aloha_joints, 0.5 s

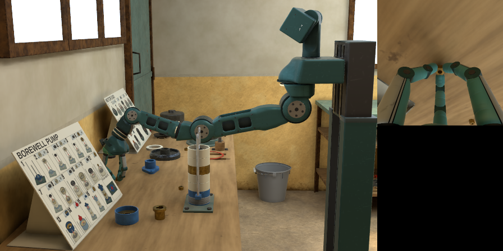R joints 3 70 38 14 -70 159, 740 -5 26, 0 0 -100, -95 -31 0, 12, tips 0 -14 152, 12 7 152, -12 7 152. Torso joints 439. Base. Camera 335 1666 565, 8 -98 -20, -100 -7 -2
[0.046, 1.220, 0.666, 0.246, -1.228, 2.773, 0.08, 0.000, -0.014, 0.152, 0.012, 0.007, 0.152, -0.012, 0.007, 0.152, 0.439, 0.000, 0.000, 0.000]

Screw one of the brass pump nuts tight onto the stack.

[0.046, 1.230, 0.678, 0.244, -1.249, 2.778, 0.00, 0.000, -0.004, 0.147, -0.001, 0.000, 0.145, 0.002, -0.001, 0.144, 0.439, 0.000, 0.000, 0.000]
